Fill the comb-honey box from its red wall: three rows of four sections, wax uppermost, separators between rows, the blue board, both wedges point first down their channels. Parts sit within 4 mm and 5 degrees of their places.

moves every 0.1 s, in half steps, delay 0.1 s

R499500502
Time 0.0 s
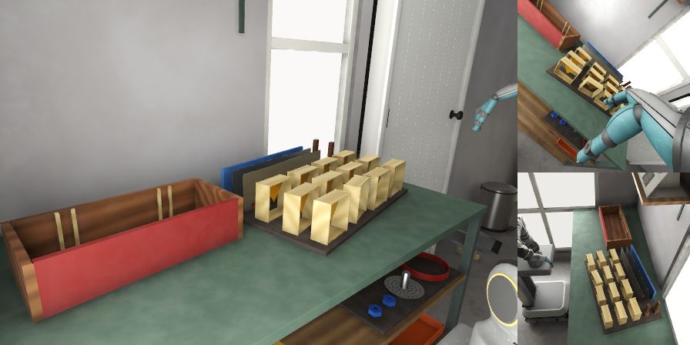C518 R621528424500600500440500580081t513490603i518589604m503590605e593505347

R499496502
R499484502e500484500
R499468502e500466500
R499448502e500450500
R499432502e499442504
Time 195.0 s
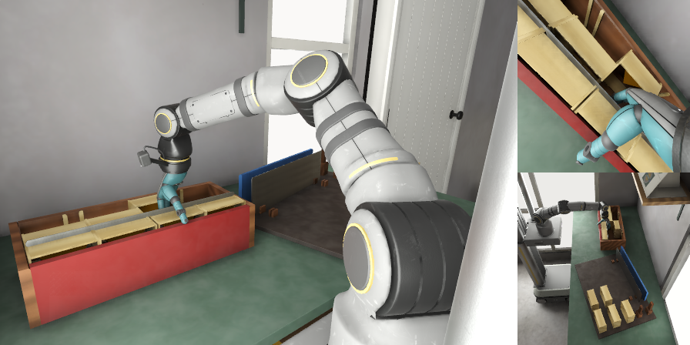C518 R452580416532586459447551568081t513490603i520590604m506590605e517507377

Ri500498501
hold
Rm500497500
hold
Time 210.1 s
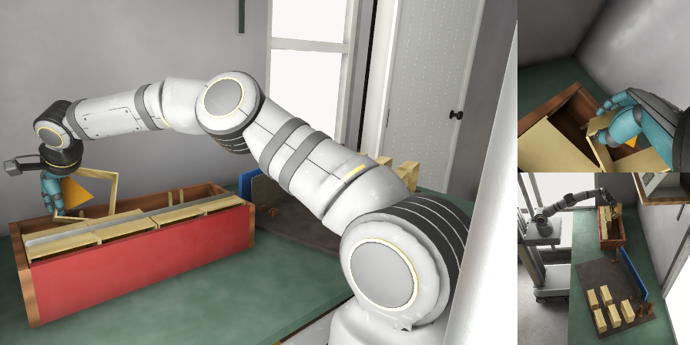C518 R394571409498600501437499578022t507524603i520555604m505560605e487515364

R502500508
R502500508
R502500511
R501500513t502501500m501496499
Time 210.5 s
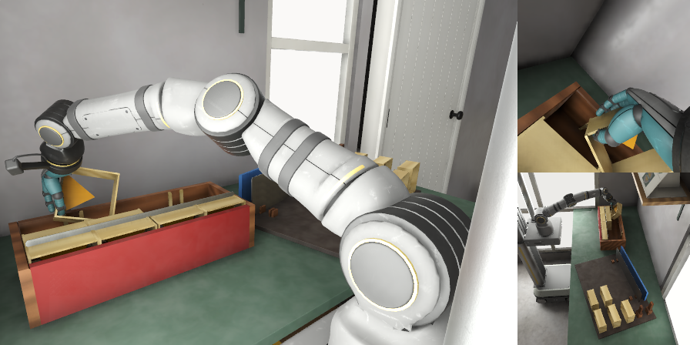C518 R394571410498600500437499578021t509523603i520555604m505560605e487516364

R498500513
R498500513
R497498512t500502500m500497500
R497498512t503501501i500501501
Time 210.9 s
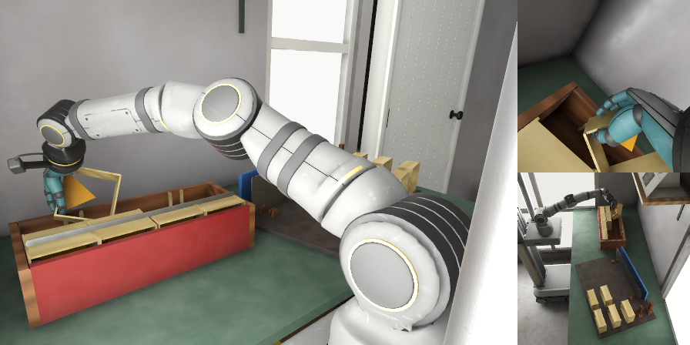C518 R394571412498600500438499578021t510523603i520555604m506558605e486518364

R495498514
R495498514i499500500m500497499
R494498513t501502500i499498500
Rt501503499m500496499
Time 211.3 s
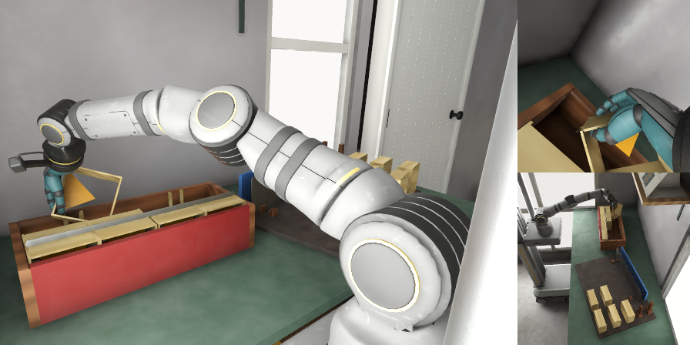C518 R393571414498600500438499578021t512523604i520556605m505557605e485520364

hold
hold
hold
hold
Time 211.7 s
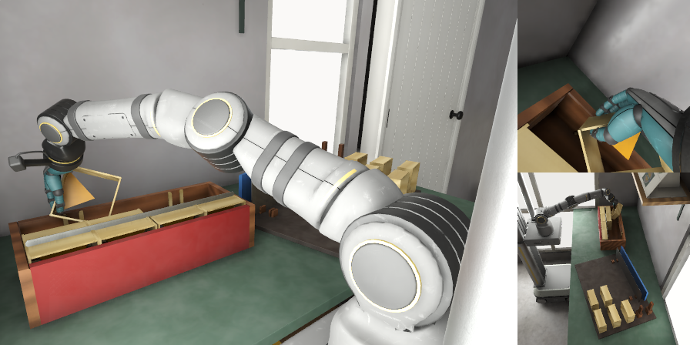C518 R392571415498600500438499578019t513524604i520555605m505555605e484521364

R503498502502494501500
R503496502502486501500
R505496503500480500500i500498500
R506496502500478500500t500503500
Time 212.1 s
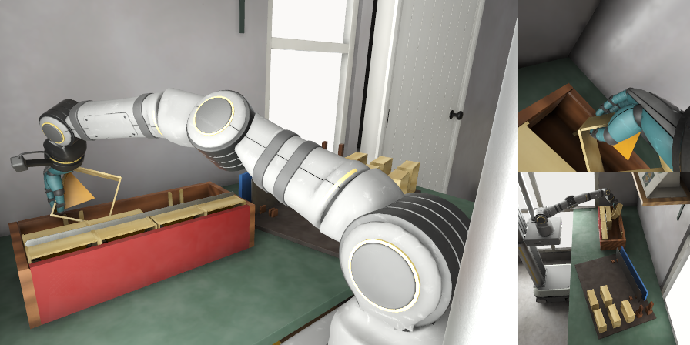C518 R392571415498600501435498576019t513524604i520555605m505555605e484521364

R506496502500476500500
R504496501499476502500t500504499
R505496503499476502500
R503498502500478500500
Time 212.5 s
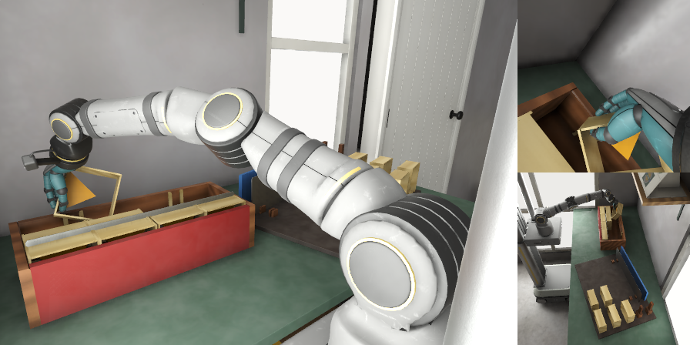C518 R393571415498600500426498567018t513524604i520554606m505555605e487520366

R503498502500484500500t500504499i500497499m500497499
hold
hold
hold
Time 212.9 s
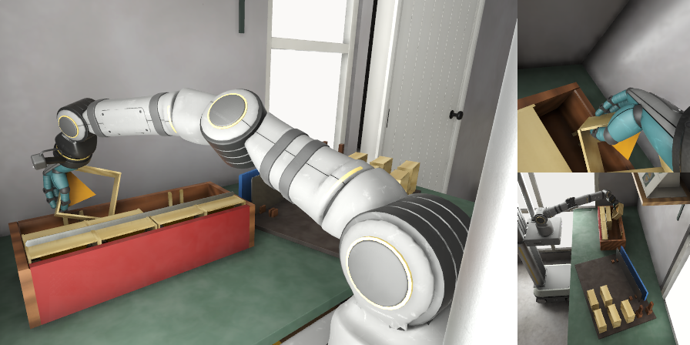C518 R393570415498600500421498561017t513524604i521554605m505555605e488521368

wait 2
R503480499
R503462499
R503444499
R503436499
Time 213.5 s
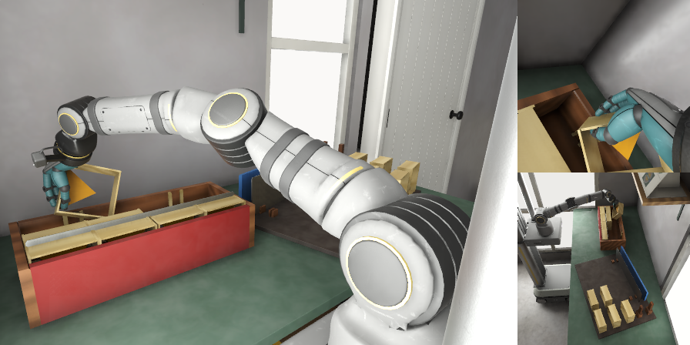C518 R393569415498600500421498561017t513524604i521553605m505555605e488520368

R506434494e501486496
R511436488
R517442482
R521450476
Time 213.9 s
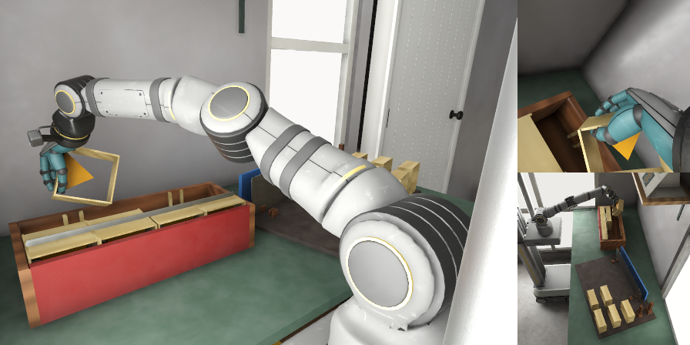C518 R394559414497600500421498561017t513524604i521553605m505555605e488518367

R518464481
hold
hold
hold
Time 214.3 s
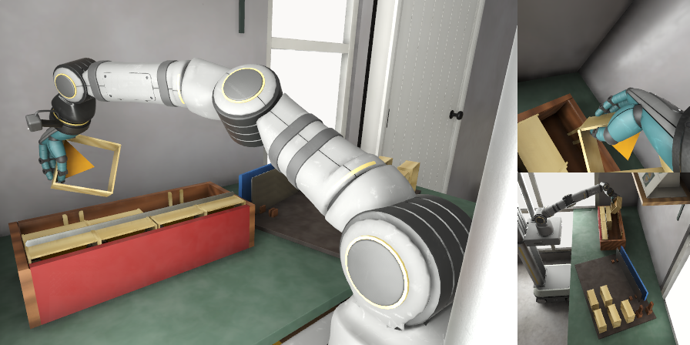C518 R396553411497600500421498561017t513524604i521553605m505555605e492512367

hold
hold
B497500500
B488500500
B474500500
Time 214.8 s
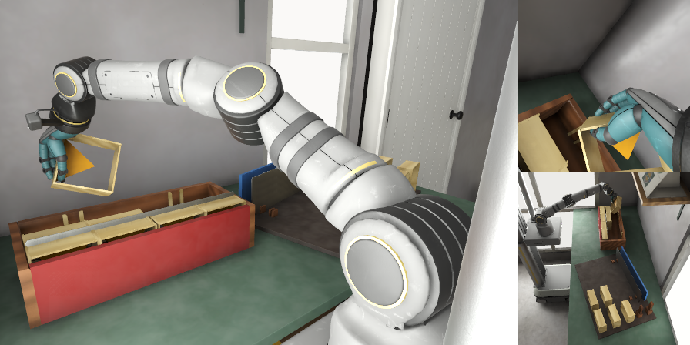C518 R396553411498600500421498561017t513524604i521553605m505555605e492512366

B459500499
B448500499
B440500499
B435500499
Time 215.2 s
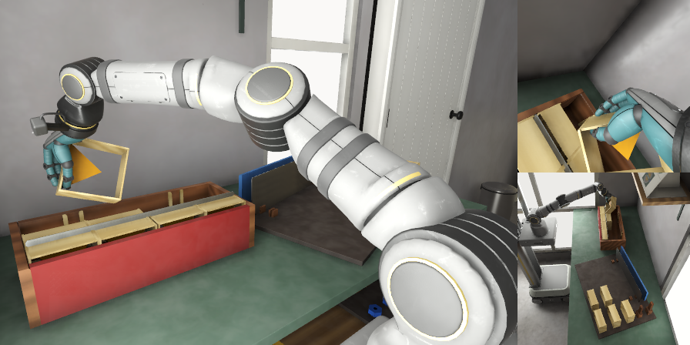C518 R406553400498600500421498561017t513524604i521553605m505555605e502512355

B433500499
B436500499
B441500499
B450500499
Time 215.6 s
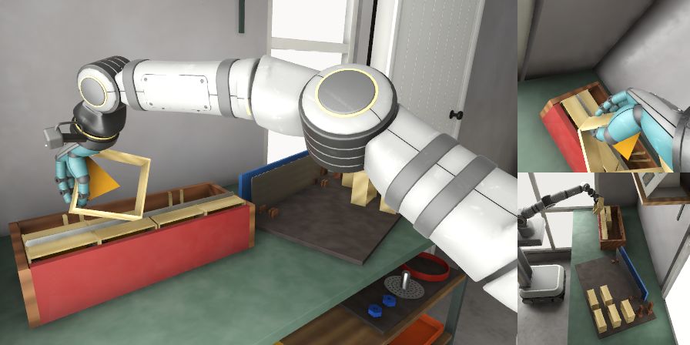C518 R425553377497600500421498561017t513524604i521553605m505555605e522512330

B461500500
B475500500
hold
hold
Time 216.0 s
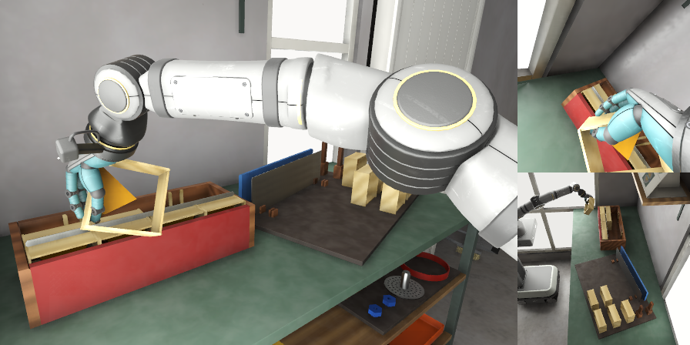C518 R434553366497600500421498561017t513524604i521553605m505555605e529512321

hold
hold
hold
hold
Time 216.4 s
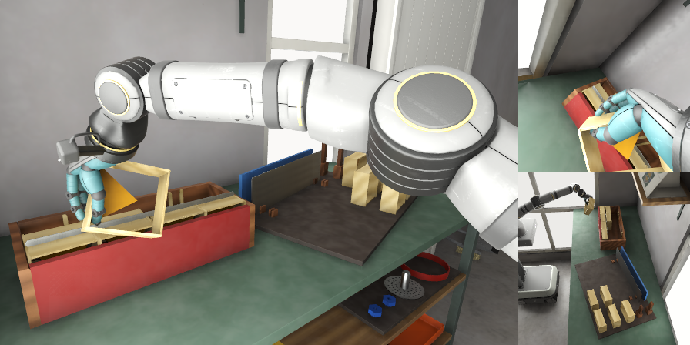C518 R433553366498600500421498561017t513524604i521553605m505555605e529512321

hold
R509506504498502511500
R516514508493506522500
R525522512489510534500
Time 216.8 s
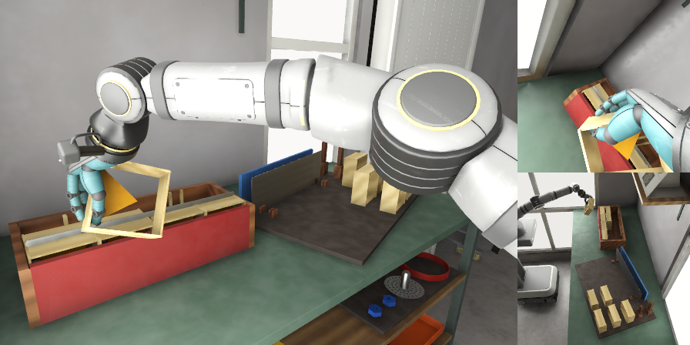C518 R433554366496600500421497562017t513524604i521553605m505555605e529512321

R531528511486512542500
R534532511485512548500
R537536510484512549500
R537536513484512549500
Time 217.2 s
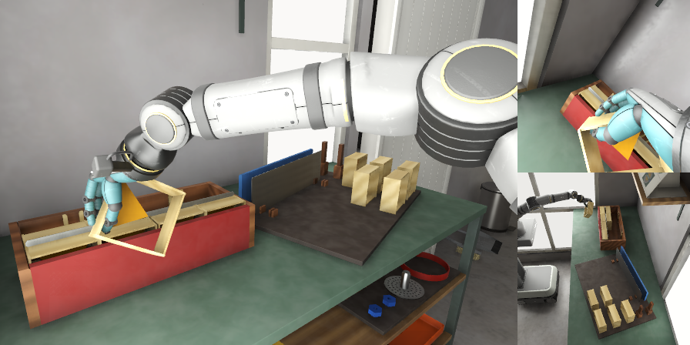C518 R437558368475597494427485567017t513524604i521553605m505555605e540507325

R535538512482512548500
R534538511482512548500
R535538509482512548500
R535536509484512549500
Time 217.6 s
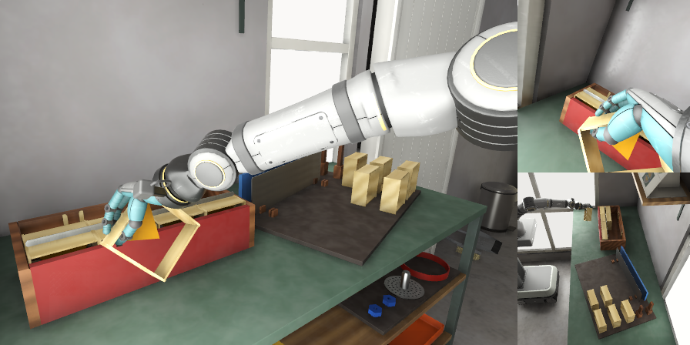C518 R441563369451586489437474573017t513524604i521553605m505555605e548503326

R535536512484512549500
R536536515484514549500e489508502
R535536516484514549500
R533538515484514549500
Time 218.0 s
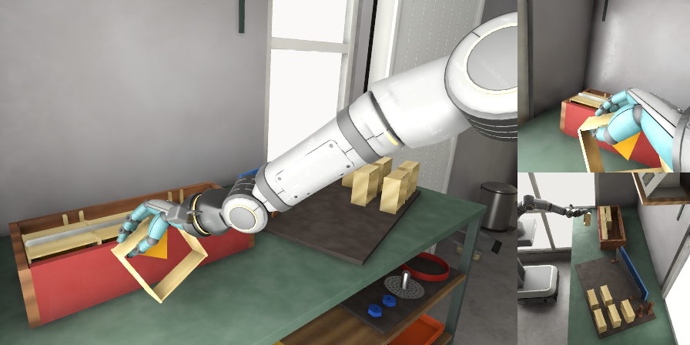C518 R445569371430570485449466579017t513524604i521553605m505555605e547501324

R533538512485514550500
R533538512485514550500
R533538512485514548500
R528534509486512542500
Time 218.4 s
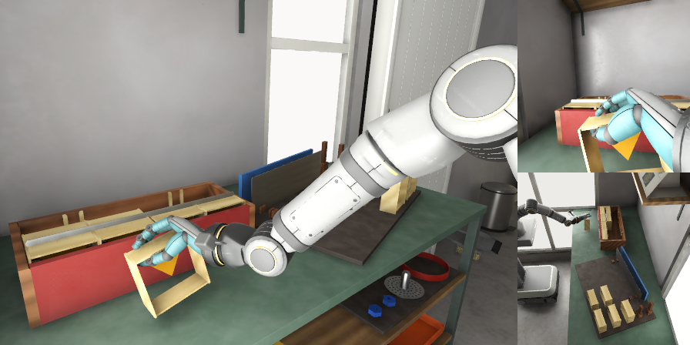C518 R450574373412546486466462586017t513524604i521553605m505555605e548509331

R523528508488510535500
hold
hold
R504502501498502506500
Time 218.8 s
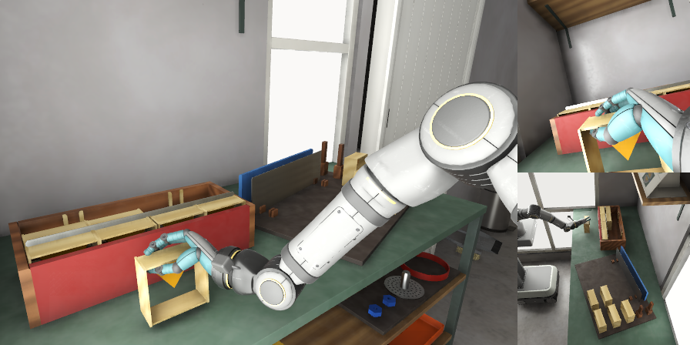C518 R452577374406532488476462589017t513524604i521553605m505555605e549515334

hold
hold
hold
R500508500
R500516500
